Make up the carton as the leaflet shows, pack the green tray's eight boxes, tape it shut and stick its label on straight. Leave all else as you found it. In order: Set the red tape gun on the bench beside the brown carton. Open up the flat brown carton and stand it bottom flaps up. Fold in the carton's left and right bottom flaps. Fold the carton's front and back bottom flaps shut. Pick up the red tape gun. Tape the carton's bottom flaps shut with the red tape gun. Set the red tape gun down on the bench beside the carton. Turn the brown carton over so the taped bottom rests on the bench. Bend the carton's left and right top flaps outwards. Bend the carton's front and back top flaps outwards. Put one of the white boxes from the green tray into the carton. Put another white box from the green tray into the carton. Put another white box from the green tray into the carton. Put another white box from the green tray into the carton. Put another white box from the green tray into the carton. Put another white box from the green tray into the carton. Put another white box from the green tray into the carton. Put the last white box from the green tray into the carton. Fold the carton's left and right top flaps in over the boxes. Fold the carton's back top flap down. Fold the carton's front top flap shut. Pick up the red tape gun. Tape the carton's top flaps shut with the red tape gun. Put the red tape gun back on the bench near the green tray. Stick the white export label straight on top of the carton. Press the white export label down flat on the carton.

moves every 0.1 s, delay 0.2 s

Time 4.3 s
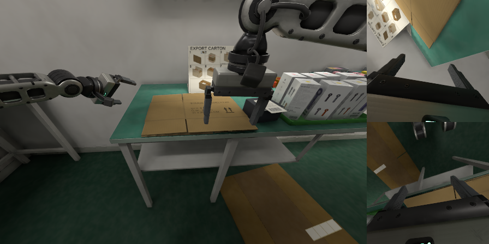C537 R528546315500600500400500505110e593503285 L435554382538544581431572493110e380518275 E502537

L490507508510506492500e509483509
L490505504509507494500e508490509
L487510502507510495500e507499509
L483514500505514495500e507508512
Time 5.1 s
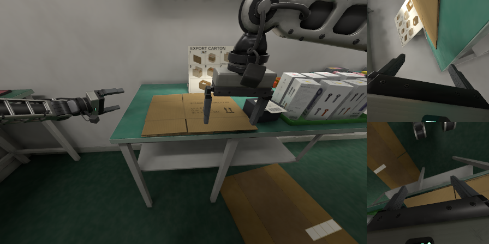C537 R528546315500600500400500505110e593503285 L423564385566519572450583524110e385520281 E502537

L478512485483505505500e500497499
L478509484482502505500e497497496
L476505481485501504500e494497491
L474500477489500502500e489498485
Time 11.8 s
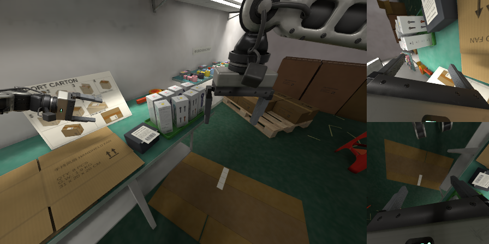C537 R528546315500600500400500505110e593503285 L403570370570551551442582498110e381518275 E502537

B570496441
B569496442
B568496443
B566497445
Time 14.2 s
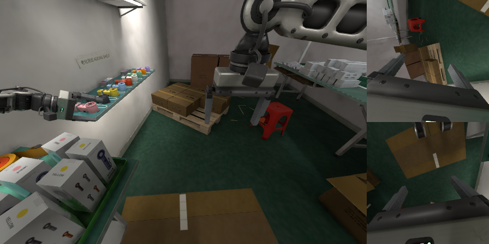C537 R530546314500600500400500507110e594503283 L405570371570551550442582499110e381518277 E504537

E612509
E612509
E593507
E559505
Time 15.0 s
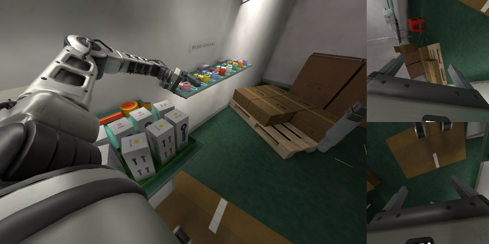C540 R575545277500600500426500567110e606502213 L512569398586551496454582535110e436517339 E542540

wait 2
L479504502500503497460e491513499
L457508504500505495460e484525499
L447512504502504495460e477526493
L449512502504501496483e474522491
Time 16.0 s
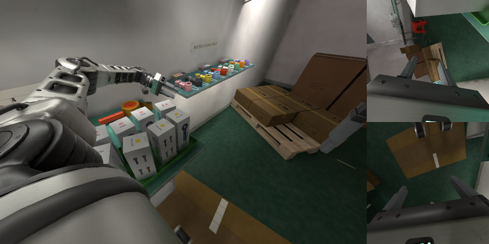C540 R576545276500600500426500568110e606502212 L487574400589544495461583541054e424529336 E542540

L447509504508497510500
L447510504508498511500
L447510503507499513500
L447510502507500515500
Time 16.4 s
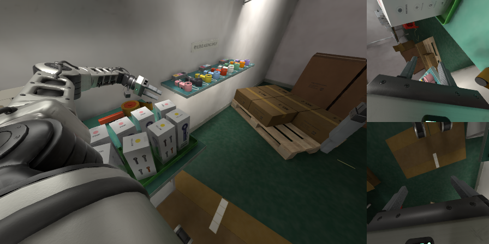C540 R576545276500600500426500568110e606502212 L463578402584554505451573548054e415530330 E542540

L448510500507501516500
L450511499507502516500
L453511498507504516500
L456511497506504517500
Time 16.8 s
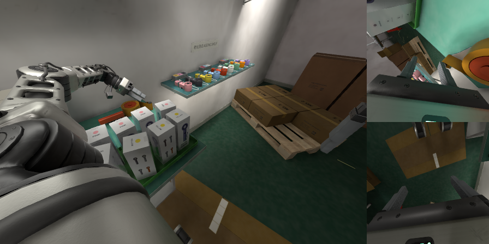C540 R576545276500600500426500568110e606502212 L440583403571570512437554556054e410530327 E542540

L459511495506505517500
L462512493506506516500
L464513492506506516500
L468512491506506516500
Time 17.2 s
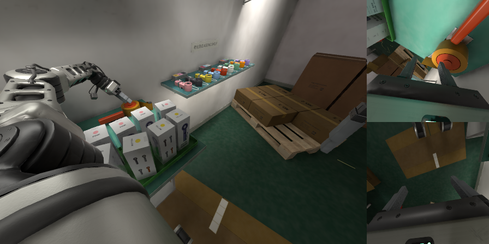C540 R576545276500600500426500568110e606502212 L420588402552584516430531565054e407531324 E542540

L474512489506506514500
L479511489505506512500
L486508493503504508500
L493504497502502505500
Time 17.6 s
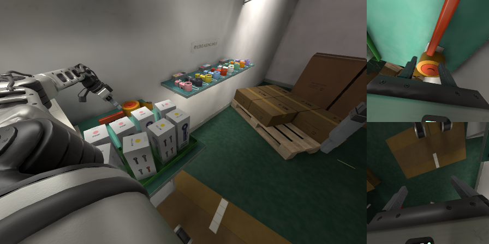C540 R576545276500600500426500568110e606502212 L406593398533592520432509573054e400533316 E542540

L497502498
hold
hold
hold
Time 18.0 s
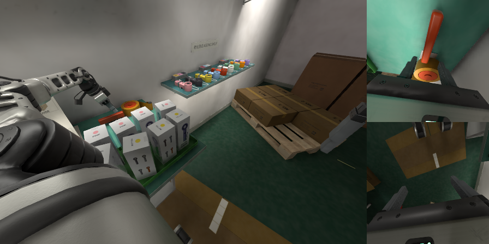C540 R576545276500600500426500568110e606502212 L401596396526594523435500576054e397534312 E542540

L502514498500501500500e501504501
L504528495e500505502
L503531497500501500500e503501505
L501527498
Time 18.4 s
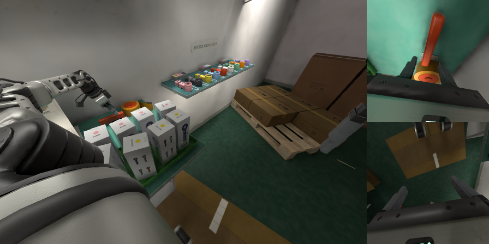C540 R576546276500600500426500568110e606502212 L402601395526594522435500576054e397536313 E542540

L500517500
L499509500
L500503500
hold
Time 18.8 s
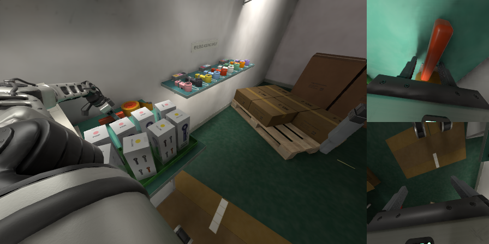C540 R576546276500600500426500568110e606502212 L402610394526594522436500577054e399535315 E542540

L499500500500500500460
L500500500500500500460
L500500500500500500460
hold
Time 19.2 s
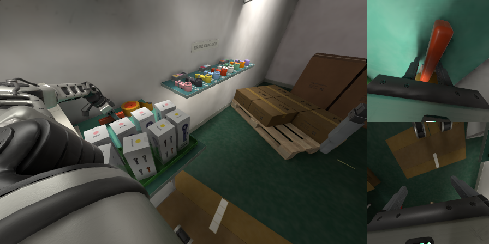C540 R576546276500600500426500568110e606502212 L402611394526594522436500577026e399535315 E542540

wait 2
L501487500
L501475500499501499500
L504477501500505493500
L506486501500509487500
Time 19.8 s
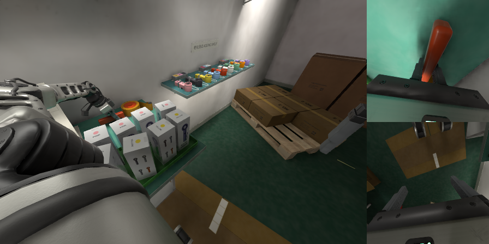C540 R576546276500600500426500568110e606502212 L402609394525594521436500577022e399535314 E542540

L513491504499511486500
L519491508500512488500e531493532
Re500501500 L531489514501512491500e530499529
L544488520502510495500e525504522
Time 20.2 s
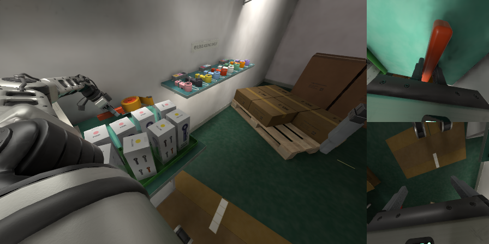C540 R576545276500600500426500568110e607502212 L405603394541590514447511584022e403533320 E542540

L550487521502508498500
L549482521503506500500
L545476520503505501500
L542471518503504502500
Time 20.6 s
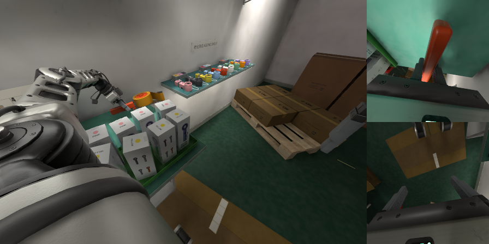C540 R576545276500600500426500568110e606502212 L422598401549587507462514591022e415532330 E542540

L539466515503503503500
L535461513503503504500
L529455509503503505500
L524452504503502505500
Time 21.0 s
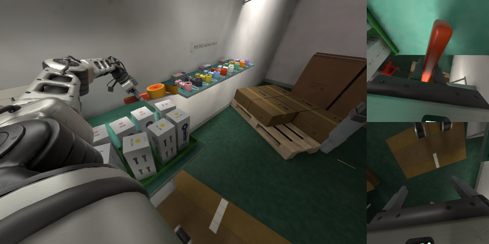C540 R576545276500600500426500568110e606502212 L441586409544589507467509594022e421527334 E542540

L517453500503501505500
L511456497503501504500
L506468496502501502500
L503481497
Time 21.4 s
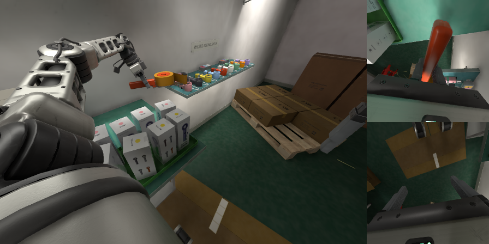C540 R576545276500600500426500568110e606502212 L452566412535593509469503595022e425519335 E542540

L501492499501500500500
L501497500
hold
hold
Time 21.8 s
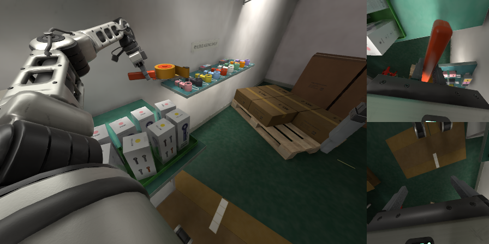C540 R576545276500600500426500568110e606502212 L454557410532594510470500595022e425516334 E542540

hold
B497500501
L500498500501500498500 B491500504
B484500507
B477500510
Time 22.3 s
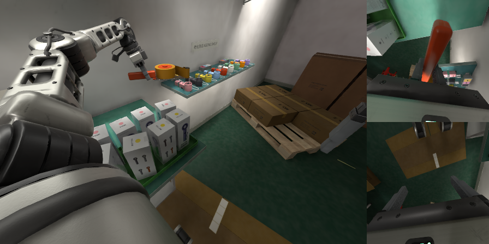C540 R576545276500600500426500568110e606502212 L454557410532594510470500595022e424516334 E542540

B470500512
B464499515
B458499518
B453499520
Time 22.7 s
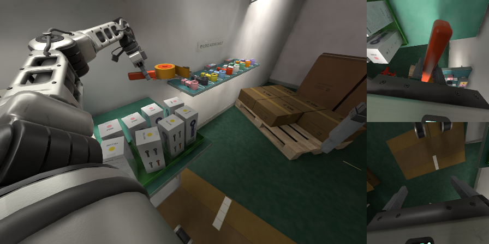C540 R576545276500600500426500568110e606502212 L454557410532594510470500595022e424516334 E542540

B448499522
L499498499 B443499524
L499498499 B439499526
B436498527
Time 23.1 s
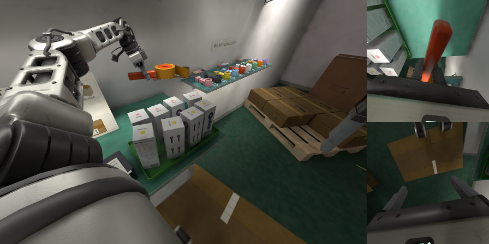C540 R576545276500600500426500568110e606502212 L454557410532594510470500595022e424516334 E542540

B433498528
R500500500 B431498529
B430498530
B430498530
